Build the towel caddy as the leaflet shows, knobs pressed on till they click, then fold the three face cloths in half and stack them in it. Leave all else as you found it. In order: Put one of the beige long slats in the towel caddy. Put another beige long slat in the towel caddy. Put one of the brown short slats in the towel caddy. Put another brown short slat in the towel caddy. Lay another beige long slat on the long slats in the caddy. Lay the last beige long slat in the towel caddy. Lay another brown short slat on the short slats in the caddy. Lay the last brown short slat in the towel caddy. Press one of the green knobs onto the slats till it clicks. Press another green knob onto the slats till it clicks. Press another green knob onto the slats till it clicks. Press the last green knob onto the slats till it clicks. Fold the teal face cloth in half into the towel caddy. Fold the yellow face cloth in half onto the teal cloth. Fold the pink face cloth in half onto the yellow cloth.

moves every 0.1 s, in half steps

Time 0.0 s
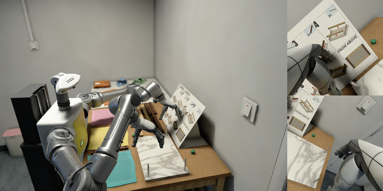C523 R500638435500600500600500503104t509490633i525612635m507613635r489613631e450623359 L539659527500600500400500497104t509510633i525388635m506387635r489387631e477638603

R498498501 L498498501
R498496501 L499496503
R498490501e503494501 L499490503e500494500
R497480503e503484503 L499482503e500484500
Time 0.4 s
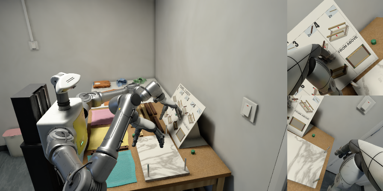C523 R500637435500600500600500503104t509490633i525612635m507613635r489613631e449622359 L539658527500600500400500497104t509510633i525388635m506387635r489387631e477638603

R497472503e503476501 L496472501e501476497
R496464501e504470501 L496464501e501470497
R498456501e504460501 L498456501e501460497
R498450501e503454501 L498450501e501454497
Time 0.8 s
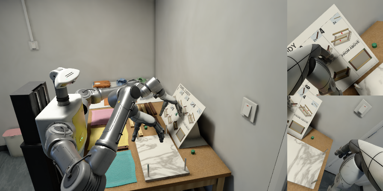C523 R500629435500600500600500503104t509490633i525612635m507613635r489613631e450615359 L539650527500600500400500497104t509510633i525388635m506387635r489387631e478631603

R499444503e503452503 L498444501e501450497
R499452503e506460504 L498450501e501458497
R496454501e505462502 L497454503e501460497
R498452501e503458501 L498454501e502458499
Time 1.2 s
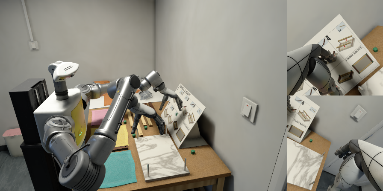C523 R500620435500600500600500503104t509490633i525612635m507613635r489613631e450606360 L539641527500600500400500497104t509510633i525388635m506387635r489387631e478621603

R496454501e503458501 L498454501e502458499
R497458503e503460501 L496456501e502460499
R499458503e503462501 L497458503e500462500
R499462503e503466501 L499462503e502466499
